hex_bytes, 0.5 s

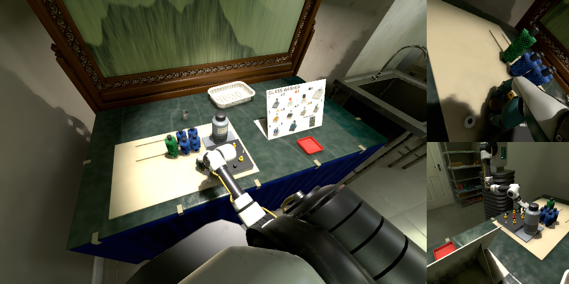R -40 717 429, 1 100 -1, -81 1 58, 38, tips 15 21 124, 24 74 126, 6 73 125, -10 41 58, -21 40 53. Base. Head -32 49. Camera 745, 0 76 65, 100 0 0

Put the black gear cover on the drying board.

7406D74D97F8809A468BA8008108018067F08008007F07FE8028028297F97FF81E800800800800800
